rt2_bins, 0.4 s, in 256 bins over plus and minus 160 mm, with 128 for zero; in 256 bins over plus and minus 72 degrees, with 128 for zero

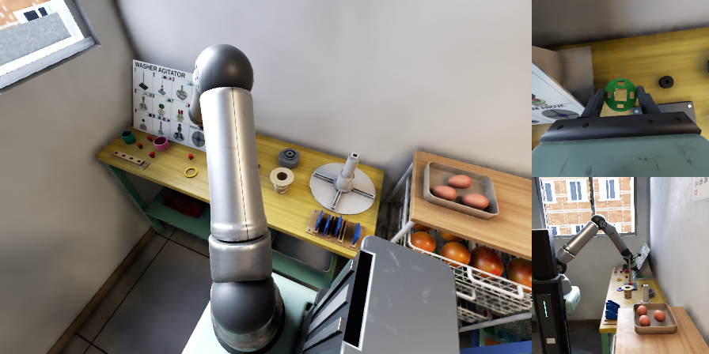R 397 -525 69, -1 -50 -87, -100 3 0, 58. Camera -37 80 713, 25 -58 -77, -92 -40 0

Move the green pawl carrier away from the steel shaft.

0 148 179 159 128 129 110 133
